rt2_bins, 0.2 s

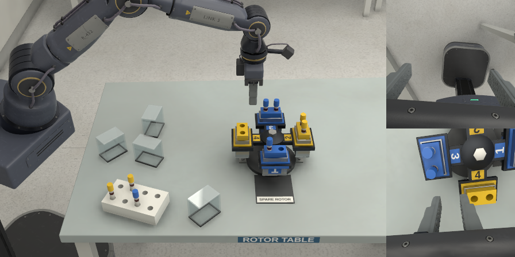R 346 -697 183, -1 -1 -100, -92 -38 1, 26. L 434 185 362, 0 0 -100, 0 -100 0, 110. Base. Camera -719 -1106 1015, 67 38 -64, 45 -89 -5

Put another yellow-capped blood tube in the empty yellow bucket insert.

0 97 148 128 128 128 122 194 128 128 128 128 128 128 0 128 128 128
